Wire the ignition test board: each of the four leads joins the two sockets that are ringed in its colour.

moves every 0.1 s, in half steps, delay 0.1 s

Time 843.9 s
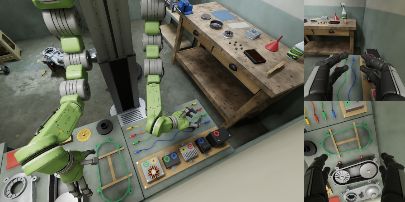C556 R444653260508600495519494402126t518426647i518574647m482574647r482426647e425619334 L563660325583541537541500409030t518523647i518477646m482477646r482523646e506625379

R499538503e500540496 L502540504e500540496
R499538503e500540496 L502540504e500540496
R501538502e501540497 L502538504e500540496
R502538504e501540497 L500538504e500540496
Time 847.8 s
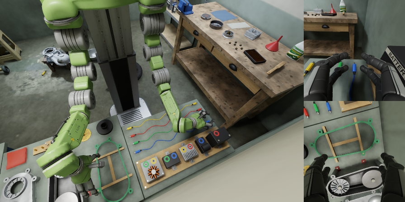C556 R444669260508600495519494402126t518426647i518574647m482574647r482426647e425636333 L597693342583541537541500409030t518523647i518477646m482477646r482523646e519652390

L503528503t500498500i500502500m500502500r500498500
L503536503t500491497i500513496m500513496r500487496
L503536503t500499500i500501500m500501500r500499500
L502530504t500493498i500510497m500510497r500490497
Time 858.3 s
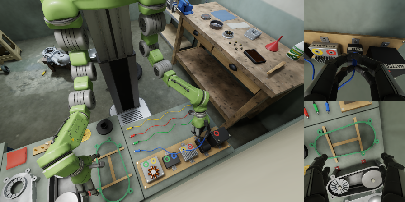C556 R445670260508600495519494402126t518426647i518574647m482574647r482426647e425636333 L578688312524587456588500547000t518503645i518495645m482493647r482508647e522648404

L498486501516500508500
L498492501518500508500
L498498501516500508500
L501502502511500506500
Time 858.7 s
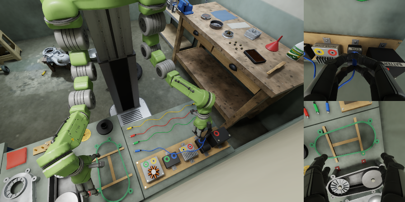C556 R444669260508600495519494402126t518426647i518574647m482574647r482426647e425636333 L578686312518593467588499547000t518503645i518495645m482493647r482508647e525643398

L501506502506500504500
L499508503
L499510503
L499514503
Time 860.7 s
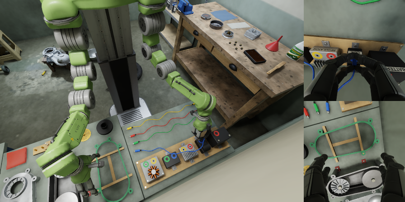C556 R444669260508600495519494402126t518426647i518574647m482574647r482426647e425636333 L578689312516594470588500547000t518503645i518495645m482493647r482509646e527642396

hold
L499494503
hold
hold
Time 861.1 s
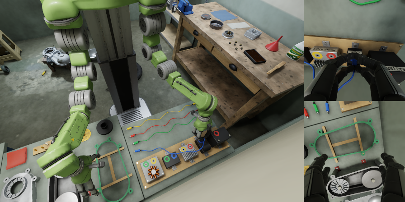C556 R445669260508600495519494402126t518426647i518574647m482574647r482426647e425636333 L578689312516594471588500547000t518503645i518495645m482493647r482508647e527641395

L499500503497500497500
L499506503492500497500
L498512505490500496500
L498518505491500495500
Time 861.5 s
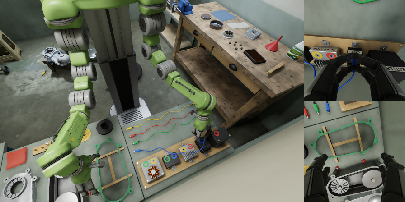C556 R445669260508600495519494402126t518426647i518574647m482574647r482426647e425636333 L578689312517593468588500547000t518503645i518495645m482493647r482508647e526643397

L500518504494500496500
L499518503497500499500
L501512502500500500500
L501508502i500547458r500451456
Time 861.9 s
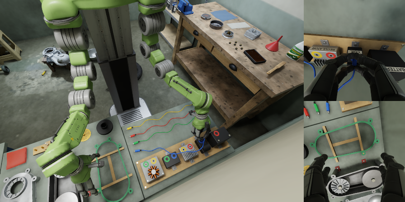C556 R444669260508600495519494402126t518426647i518574647m482574647r482426647e425636333 L578689312521590462588500547000t518503645i518495645m482493647r482508647e524646400

L500504500t500476483i500537472m500540470r500461470
L500500500t500496496i500512493m500515491r500485491
L501498502t500511501i500491500m500494499r500505499
L499494503t500506502i500494501m500497500r500502500
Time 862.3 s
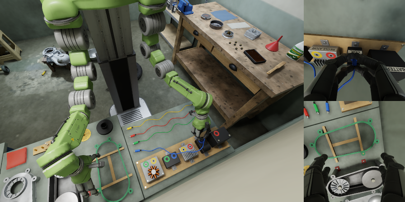C556 R445669260508600495519494402126t518426647i518574647m482574647r482426647e425636333 L578689312520591463588500547000t518506645i518495645m482492646r482509646e524645400

L497484508t500509502i500489502m500491501r500508501
L493474514t500508501i500490502m500490501r500510501
L490466517499496507500m500492500r500507500
L483464518497492514500t500502500i500498500m500498500r500502500
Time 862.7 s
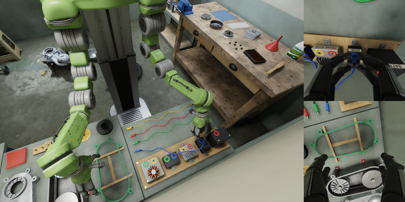C556 R445669260508600495519494402126t518426647i518574647m482574647r482426647e425636333 L577686314520591463588500547017t518517647i518483647m482483647r482517647e524645401

L475468519496486523500t500505500i500495500m500496500r500505500
L464472517496482534500m500496500
L453478512496478543500
L442482506497474546500i500498500
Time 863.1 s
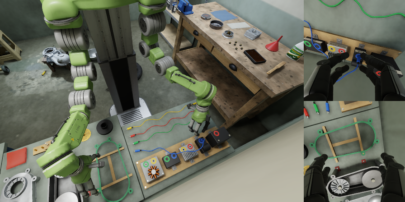C556 R445669260508600495519494402126t518426647i518574647m482574647r482426647e425636333 L571679317506592461580519557027t518522647i518479647m482478647r482522647e524641402

L428486499500474548500
L419490492502474549500e500494494
L410496485505474550500e498502490
L406498480508476551500e497504486
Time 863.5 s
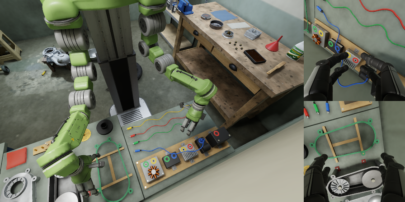C556 R445669260508600495519494402126t518426647i518574647m482574647r482426647e425636333 L554676316482590460556543571029t518523647i518477647m482477647r482523647e524637403

L401500475509476550500e496500484
L400506471511476549500
L399510470514478550500
L399512470518480549500
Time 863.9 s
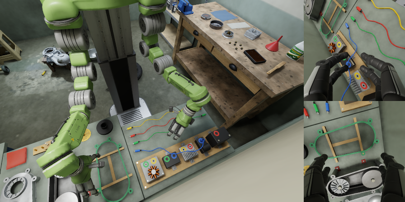C556 R445669260508600495519494402126t518426647i518574647m482574647r482426647e425636333 L533677310458582461525552582029t518523647i518477647m482477647r482523647e522637401

L403516468520480548500
L407520467521482547500
L412526469524482549500
L421530470526484548500
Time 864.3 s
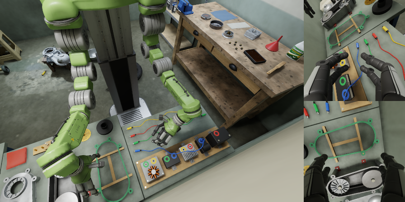C556 R444669260508600495519494402126t518426647i518574647m482574647r482426647e425636333 L512680302436569466496541591029t518523647i518477647m482477647r482523647e520637396

Re501498497 L431536474527486545500e504518457
L442538478529488544500
L455538484527490541500
L467532488524492533500
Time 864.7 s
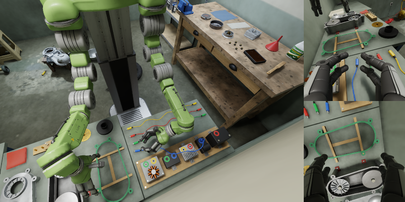C556 R444669260508600495519494402126t518426647i518574647m482574647r482426647e425636333 L497688297419551472477516596029t518523647i518477647m482477647r482523647e521639387

L478526494518494523500
L488514498510496515500
L496506502
L499500503501500502500
